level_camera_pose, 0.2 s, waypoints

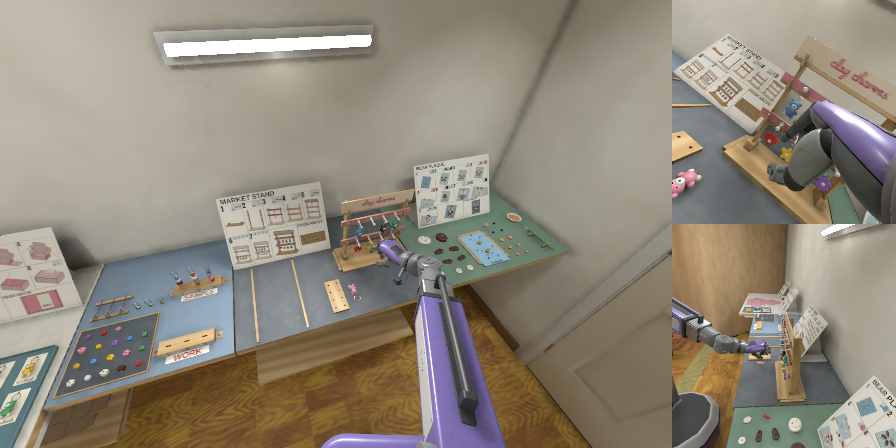R 144 745 642, -39 84 37, -44 -53 72, 18, tips 15 21 122, 15 72 123, 6 36 87, -9 32 78, -18 32 70. Base. Camera 877, 0 67 74, 100 0 0
R536686411461584537456447572018t500500500i500500500m500500500r500500500l500500500 B500500500

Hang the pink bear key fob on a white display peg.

R527693405470591530415460534017t500502500i500501500m501500500
